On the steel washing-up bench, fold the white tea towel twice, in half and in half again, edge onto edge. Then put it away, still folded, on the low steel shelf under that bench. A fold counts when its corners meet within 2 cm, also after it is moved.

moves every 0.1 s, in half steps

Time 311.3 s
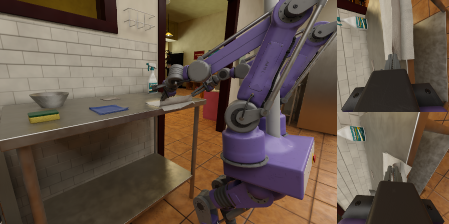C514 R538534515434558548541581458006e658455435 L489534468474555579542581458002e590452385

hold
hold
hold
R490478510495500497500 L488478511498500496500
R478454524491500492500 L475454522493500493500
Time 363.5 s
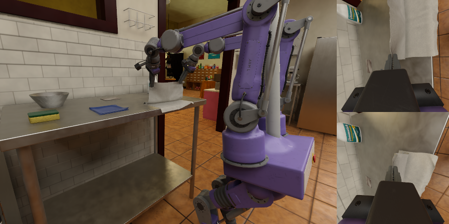C514 R516514521459581542557558442002e633448455 L472516480489575565557558442002e568448393

R452480552484500484500 L458478546484500484500
R451488553486500485500 L457486548486500485500
R451492553486500488500 L457490548487500486500
R452496552488500489500 L457494548487500486500
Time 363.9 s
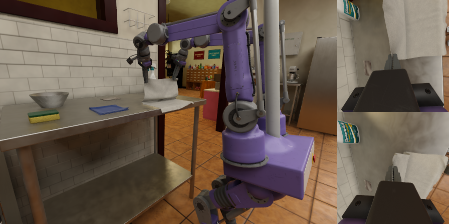C514 R505510533469590532563544436002e613451465 L463512490498583555563544436002e551451403

R455498551489500488500 L458498546489500488500
R458506546491500489500 L459506545490500490500
R463516540491500492500 L464512541491500492500
R468524536493500493500 L468520536493500493500
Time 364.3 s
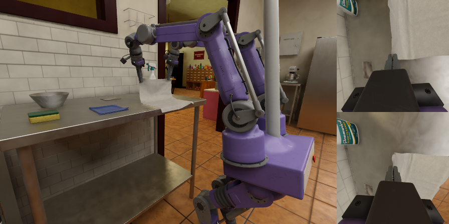C514 R494511545478595523567532433002e596458475 L453513501506588547566532432002e535458413

R469528534492500494500 L469524534493500493500
R471528531493500495500 L471522531495500494500
R476522527 L473518528
R483514517498500499500 L481512521498498499500
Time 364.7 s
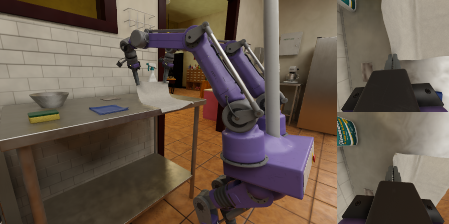C514 R488517552481596519568527431002e585467483 L446517508510589544567526431002e525465421

R486506513 L486506513
R489504512 L488504511500500500500
R490506510 L489504512
R493504507 L494502508
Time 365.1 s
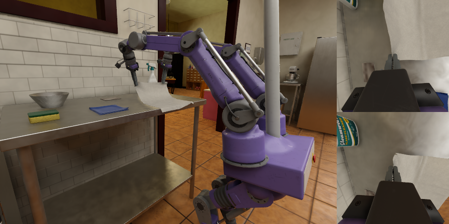C514 R486518554481597518568526431002e582471485 L444519511510590543568526431002e521469424

hold
hold
hold
hold
hold
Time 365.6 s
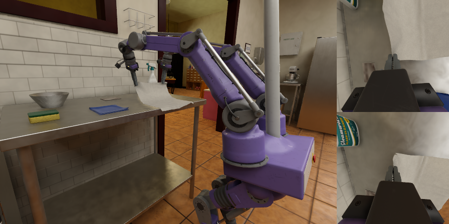C514 R485518555481596518568526431002e581471486 L443519511510589544568526431002e521469424

R512482486502500501500 L511486488502500501500
R524464475503500502500 L522472476502500504500
R533458467507500505500 L531466466505500506500
R535464463505500506500 L532470464505500506500
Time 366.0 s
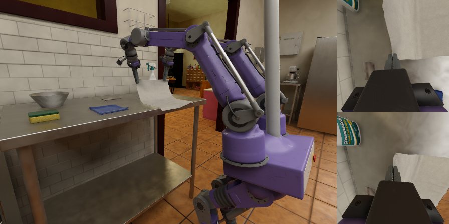C514 R490512550479596521567530432002e588465481 L447514507507589546567529432002e527463419

R535472461505500506500 L532476464505500506500
R537476460507500507500 L534482465507500507500
R540480457509500508500 L536484462510500507500
R541484455509500508500 L536486459509500508500
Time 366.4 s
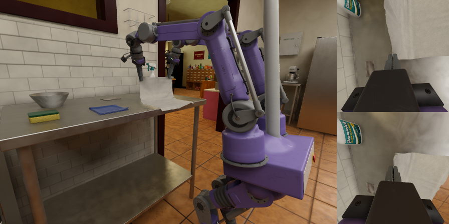C514 R498507541474593526565537434002e603455471 L455509499503586551565537434002e540455410

R540492457509500508500 L536494459509500508500
R538498459509500508500 L537500460509500508500
R540504457509500508500 L538506459509500508500
R540510457509500508500 L538510459509500508500
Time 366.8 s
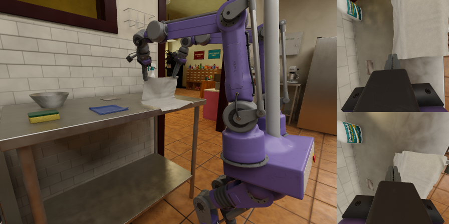C514 R506506532467589533562546437002e618450462 L463509490497582557563546437002e554450401

R536514459509500508500 L536512462509502508500
R532514464509500508500 L532514464509502508500
R530512467507500507500 L530514467507500507500
R529512469505500506500 L529512469505500506500
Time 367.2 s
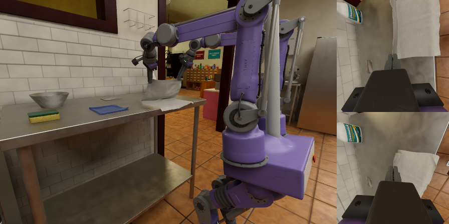C514 R514509523462584538559554440002e632448455 L471512482492578562559554440002e566448394

R527512472507500505500 L525512474505500506500
R522512476507500505500 L520512478505500506500
R514508483 L513508485
R507504493 L507506493502500501500
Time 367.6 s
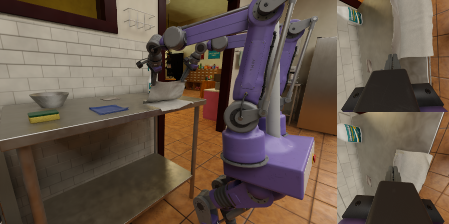C514 R519511518459581542557558442002e640449453 L475514477489575565557558442002e574449391

R501502498 L502502497
L500500500
R500500500502500501500
L500500500
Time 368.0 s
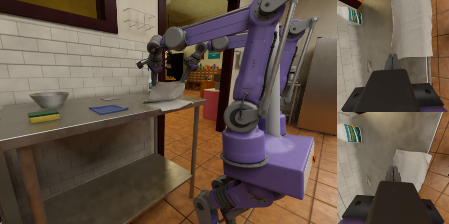C514 R519511518459581542557559442002e640449452 L476515477489575565557559442002e574449390

hold
hold
hold
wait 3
R500518500502500504500 L500518500502500504500
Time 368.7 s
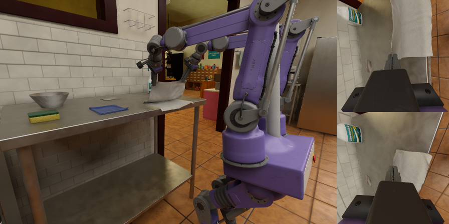C514 R519511518459581542557559443002e641449452 L476515476489575565557558442002e574449390

R500536500505500506500 L500534500505500506500
R502544501507500507500 L502540501509500508500
R501544498509500508500 L501540498509500508500
R510542490509500508500 L508540491509500508500
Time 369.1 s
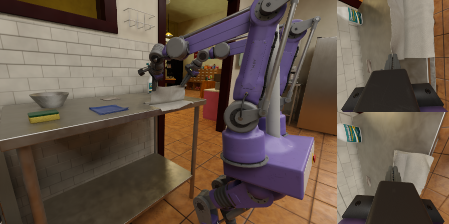C514 R519519518455577545554564445002e642449452 L476522477485571569554564445002e575449390

R518540481509500508500 L514536483509500508500
R523538477510500510500 L519534479509500508500
R523536474509500511500 L522532479509500511500
R523536474509500511500 L521532480509500511500
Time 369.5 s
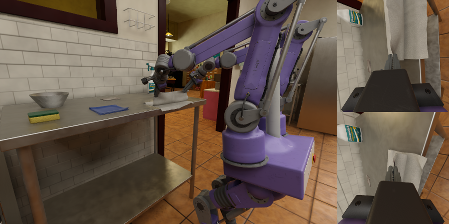C514 R523528514450570551549571450002e648450451 L479530473481565573550571450002e579449389

R522536476510500510500 L519532479510500510500
R519536479510500510500 L518532481510500510500
R518532481509500508500 L516530484510500510500
R517530483507500507500 L515526486509500508500
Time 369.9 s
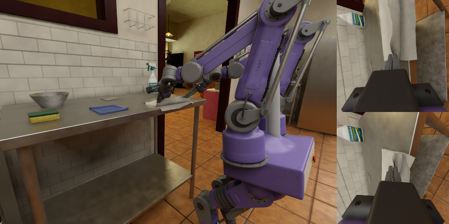C514 R528537508444561557543579457002e651451452 L484537468475556579543579457002e581450389

R515528486505500506500 L512522486505500506500
R514522487505500503500 L511518488502500504500
R512518489 L510514490
R507510493 L507508493
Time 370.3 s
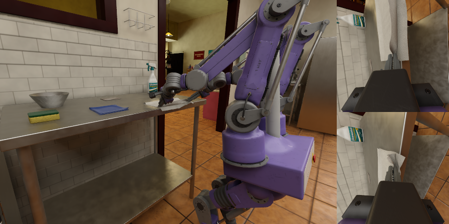C514 R531542506443557559540582459002e651451454 L486541466473553580540582459002e581450390

hold
hold
hold
R500500500
R493490507498500499500 L493490507498500499500
